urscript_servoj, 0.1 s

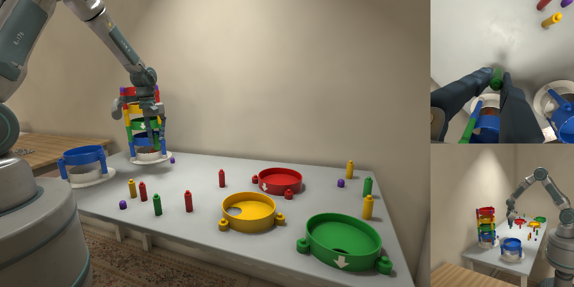R joints 2 29 109 -1 41 -43, 547 -20 154, 1 -1 -100, -67 75 -1, 20. Torso joints 94. Base. Camera -180 -664 397, 86 43 -28, 43 -90 -6
servoj([0.0327, 0.5146, 1.9002, -0.0201, 0.7181, -0.7460])
rq_move(198)
set_torso([0.094])
set_base([0.000, 0.000, 0.0000])

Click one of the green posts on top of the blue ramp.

servoj([-0.0834, 0.4808, 1.9207, -0.0028, 0.7325, -0.6342])
rq_move(254)
